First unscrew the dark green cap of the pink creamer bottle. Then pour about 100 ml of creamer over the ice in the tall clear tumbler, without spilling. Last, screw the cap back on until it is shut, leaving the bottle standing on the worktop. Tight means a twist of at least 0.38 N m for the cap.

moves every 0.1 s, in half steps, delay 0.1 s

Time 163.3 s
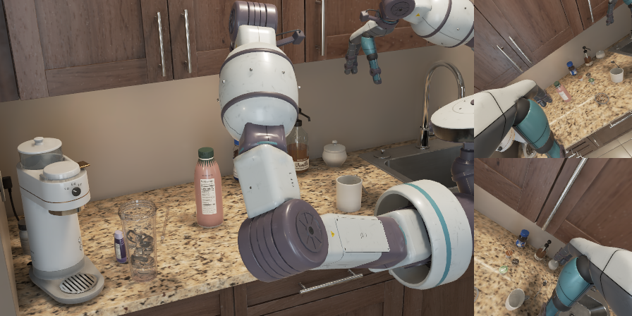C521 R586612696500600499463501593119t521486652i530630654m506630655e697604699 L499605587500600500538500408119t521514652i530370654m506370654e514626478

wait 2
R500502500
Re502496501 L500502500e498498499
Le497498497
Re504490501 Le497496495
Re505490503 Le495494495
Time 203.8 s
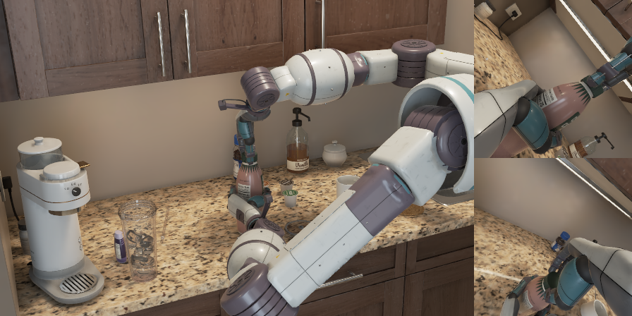C521 R501660666500600500481500598034t521529653i531582654m506583654e615600672 L504692671540500591591500460041t523470651i530405652m507413652e504672502

R500498500500404500500
R501498497498400501500
R501498497498400501500
R501498497498404501500
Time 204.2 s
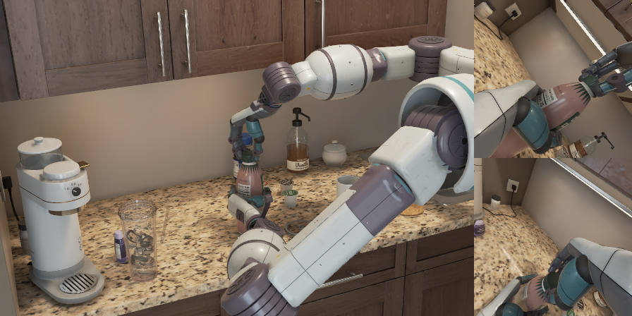C521 R501659665501600501425500566034t521528653i531582654m506583654e629600683 L504692671540500591591500460040t523470651i529405652m507414652e504672502

R501496497496414501500e546534527
R500494500496428501500
R500496500496444501500
R500496500499462503500
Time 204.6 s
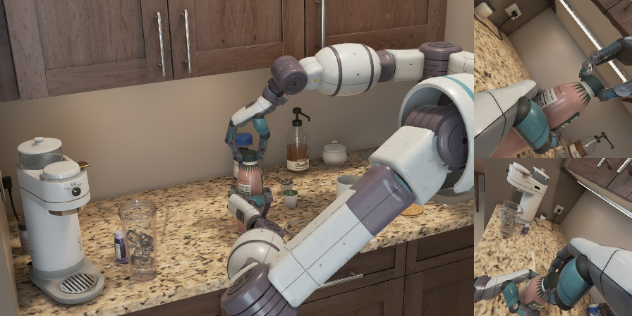C521 R501659665501600501401500515034t521528653i531582654m506583654e638605688 L504692671540500591591500460040t523470651i529405652m507414652e504672502

R500496500498478501500t506543484
R500494500
R500494500
hold
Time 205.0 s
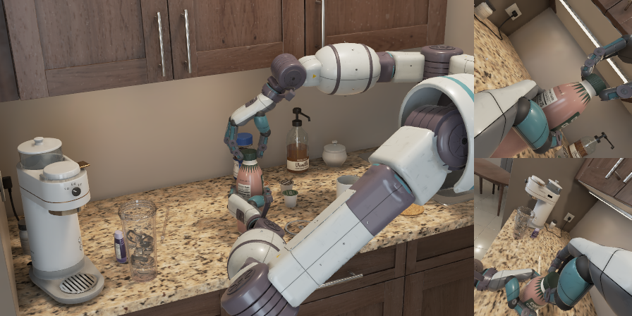C521 R501658665500600500400500501034t521529653i531582654m506583654e639607689 L504692671540500591591500460040t523470651i529405652m507414652e504672502

hold
Lt504467491m499505498
hold
hold
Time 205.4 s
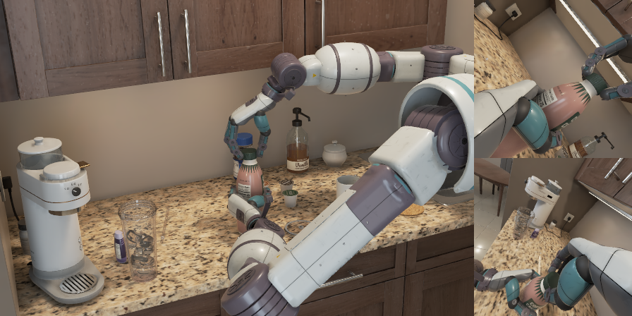C521 R501657665500600500400500501034t521529653i531582654m506583654e639607689 L504692671540500591591500460040t522470651i529405652m506414652e504672502

R500482500
R502460499
R510438499500508500500
R523432499500520500500
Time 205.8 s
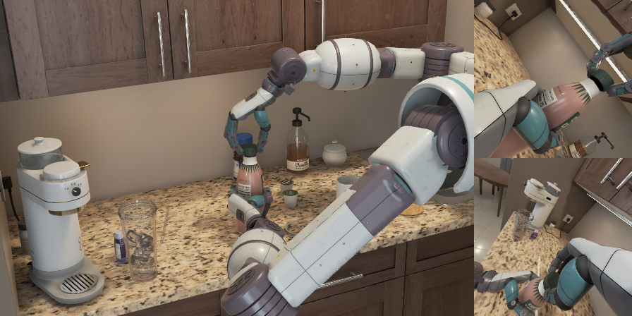C521 R501652665500600500400500502034t521529653i531582654m506583654e639605689 L504692671540500592592500460040t522470651i529405652m506414652e504672502

R536430501500530500500t507543484
R542432501500534500500
R542438501500536500500 L500496500
R538444501500534500500 L500490500
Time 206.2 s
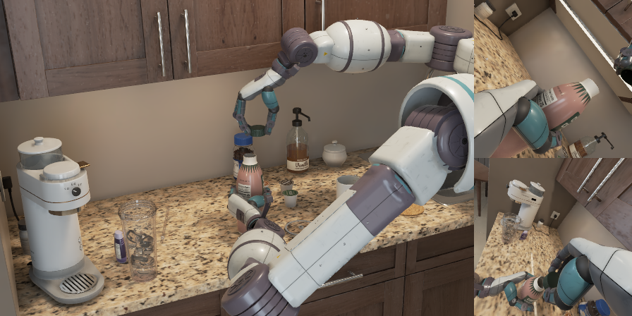C521 R509638665500600500403500523034t522529653i531582654m506583654e644594690 L504692671540499592592500460040t522470651i529405652m506414652e504672502

R529458499500526500500 L499478498498496501500
R521470500500516500500 L497466497498494501500
R512486498501508497500 L494458487499490503500
L490458474500488506500
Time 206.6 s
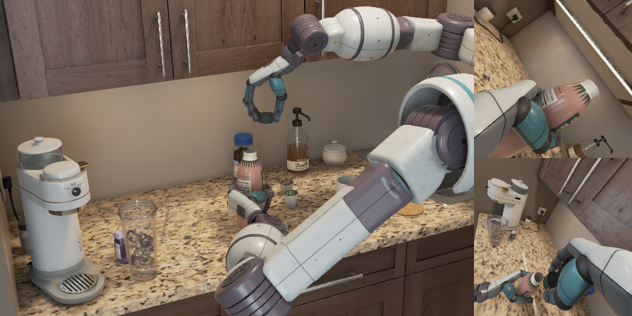C521 R514630665499600500408499538034t523529653i531582654m506583654e648586691 L503688671538500593593499462040t521470651i529405652m506414652e501668502

R499500498 L480464450502484512500
L469472428505480515500
L464480411504474520500
L462480401505470522500e495432445
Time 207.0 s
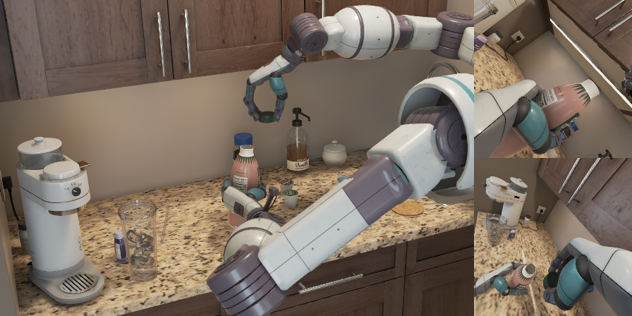C521 R514630665500600500408500539034t523529653i531582654m506583654e648585691 L498681660526500597596508474040t521470651i529405652m506414652e498658496

L464478398503468522500e492424454
R503500501 L464480400502466520500e498434459
L464480400501462523500e523474447
L460480393499456523500e548508433
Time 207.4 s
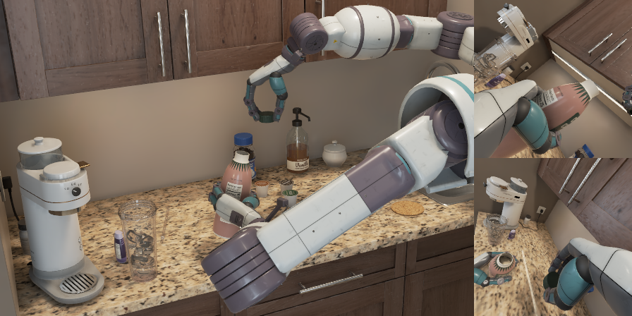C521 R514630665500600500408500539034t523529653i531582654m506583654e648585691 L490677640504501600597523496040t521470651i529405652m506414652e497644486

L457482384497450524500e559522429
L455478384497448524500e560524437
L454480389495446525500e560530443
L454484393492444521500e556534457
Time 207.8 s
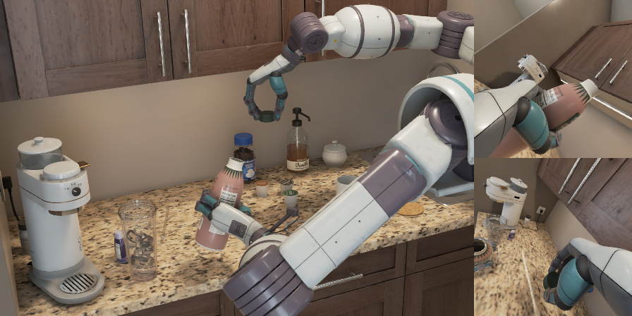C521 R514630665500600501408500539034t523529653i531582654m506583654e648585691 L479673617471501596588539527040t521470651i529405652m506414652e507645472

L451488398490444520500e549532464
L445482406487444519500e545534475
L442488409486442517500e537538484
L438482415486442517500t504467491e527538498
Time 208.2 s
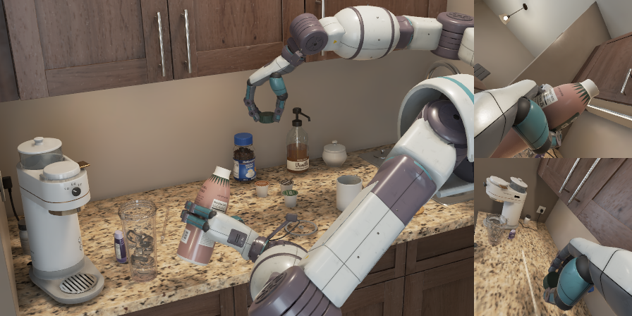C521 R514631665501600500408500539034t523529653i531582654m506583654e648586691 L467671596437501578566553553040t522470651i529405652m506414652e517651463

L431488421483442514500e517538507
L419488429483442512500e505536517
L411488438484444509500e504544526
L407488450483448507500e517566533
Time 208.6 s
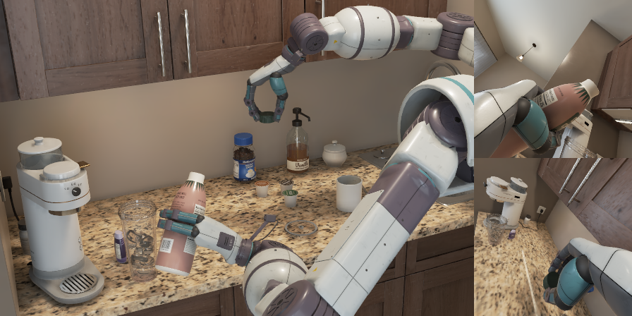C521 R514630665500600500408500539034t523529653i531582654m506583654e648586691 L452668579412500548537564567040t521470651i529405652m506414652e521658464

L407492458484454503500e508560539
L413492471486462502500e501554544
L419490482488468502500e500552546
L429494489492476500500e497542543
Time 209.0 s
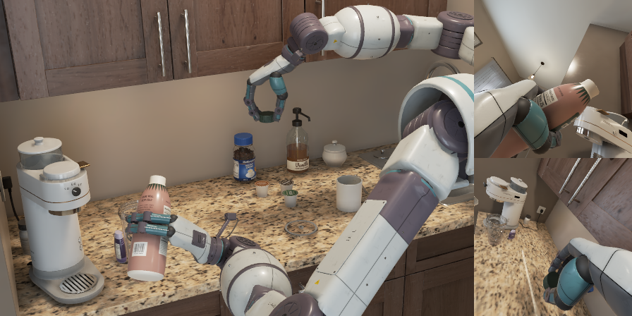C521 R514630665500600500408500539034t523529653i531582654m506583654e648585691 L433666570402500520514571569040t521470651i529405652m506414652e522669471

L439494494494482500500e484518536
L453496496494486500500e479504527
L464496499493490498500e482500522
L479498498495494497500e488500514
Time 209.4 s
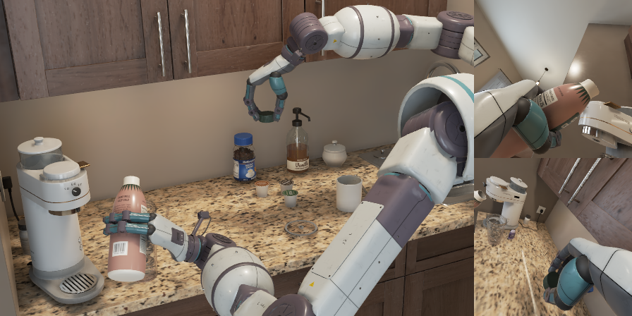C521 R514630665500600500408500539034t523529653i531582654m506583654e648585691 L421666569400499507504573568040t521470651i529405652m506414652e520675479

Ri498472489m501486495 L487494500497496499500e492498507
L496496499e496498501
Le497496499
hold
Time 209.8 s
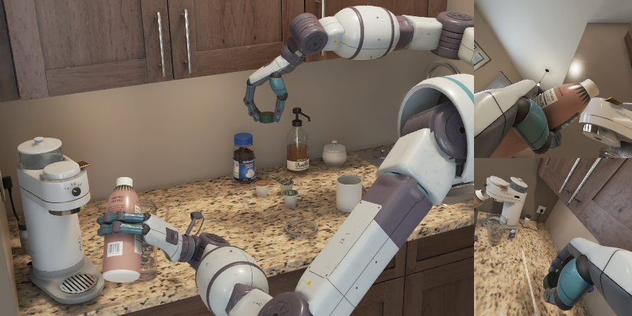C521 R514630665500600500408500539034t523529653i531582654m506583654e648585691 L418665568400499505503574567040t521470651i529405652m506414652e518675481

L502498499497500497500
hold
hold
L501500502496502499500t503467491i501524496
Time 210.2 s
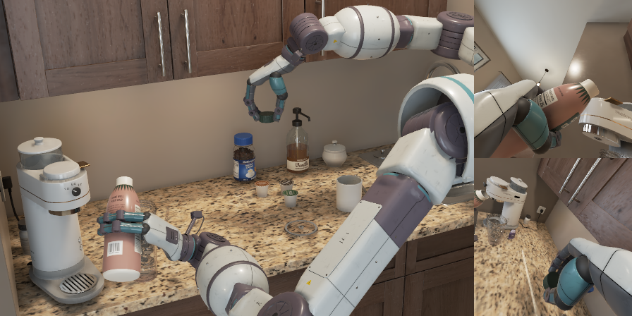C521 R514630665500600500408500539034t523529653i531582654m506583654e648585691 L418665568400500505503574567040t521470651i529405652m506414652e518675481

L502502506493502498500
L506506511487506498500
L507508517481508500500
L509512516477508501500
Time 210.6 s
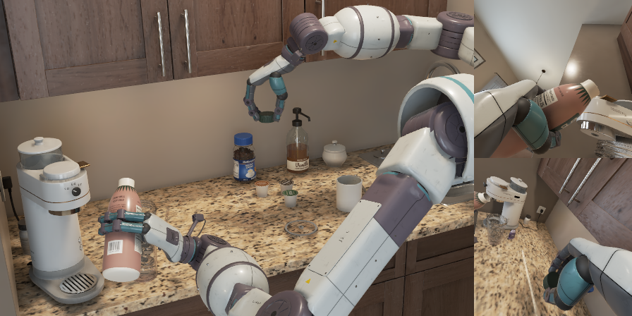C521 R514630665500600500408500539034t523529653i531582654m506583654e648585691 L419667570400500508505578562040t521470651i530406652m506414652e518673480

L507510515475508501500
L505506509477506501500e487468485
L501500504477502501500e486468488
L503498501481500500500
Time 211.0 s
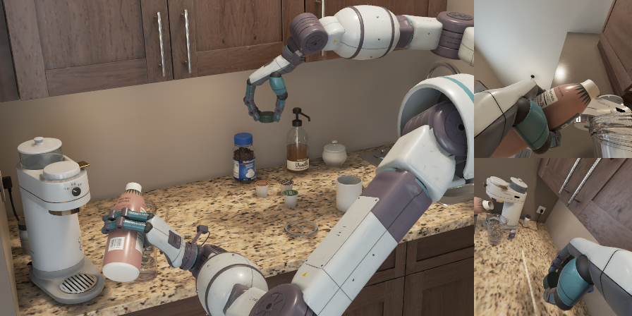C521 R514630665500600500408500539034t523529653i531582654m506583654e648585691 L420669573401500512506587550040t521470651i530406652m506414652e516668477

L502496499483500499500
L502496499487500500500
hold
hold
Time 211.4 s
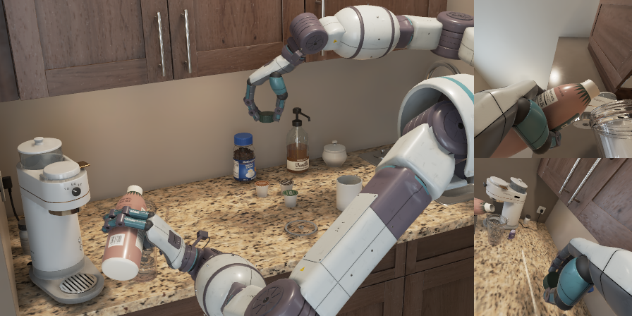C521 R514630665500600500408500539034t523529653i531582654m506583654e648585691 L420669573401500512505591541040t521470651i530406652m506414652e515664475

L500496500493500498500
L501494497487500500500
L501490496484500501500e491468486
L501490496482502502500e491464484
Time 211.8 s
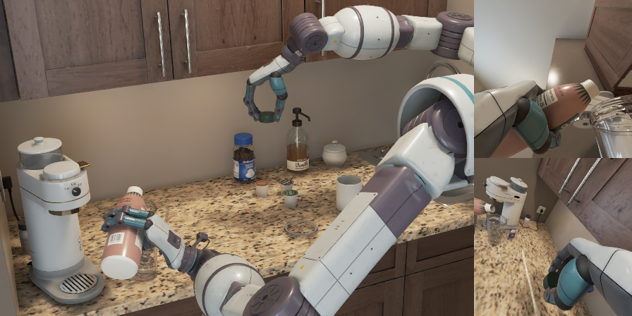C521 R514630665500600500408500539034t523529653i531582654m506583654e648585691 L420668573401500512504593536040t521470651i530406652m506414652e514663475

L499488496484502501500e492470488
L501492496485500498500e496478489
R500500500 Lt505461488i499526496m500508498e496486495
L503494501496500499500
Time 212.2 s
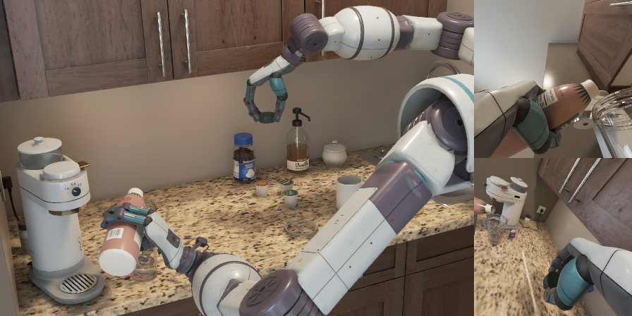C521 R514631665500600500408500539034t523529653i531582654m506583654e648586691 L420667572401500512504596527040t521470651i530406652m506414652e513657472

hold
hold
hold
hold
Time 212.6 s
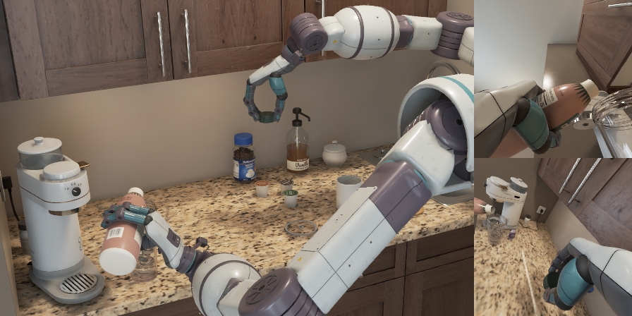C521 R514630665500600500408500539034t523529653i531582654m506583654e648585691 L420667572401500512503596527040t521470651i529405652m505414652e513657472

hold
L500496500496500499500
L500494500493500498500
L501494497493500498500
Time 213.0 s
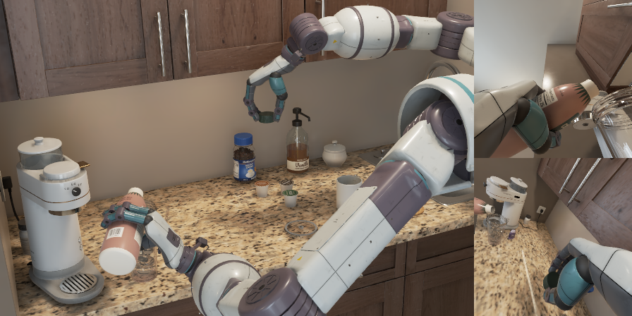C521 R514630665500600500408500539034t523529653i531582654m506583654e648585691 L420666572401500512503597526040t521470651i529405652m505415652e513657472

L502494499494500500500
L502496499
hold
hold
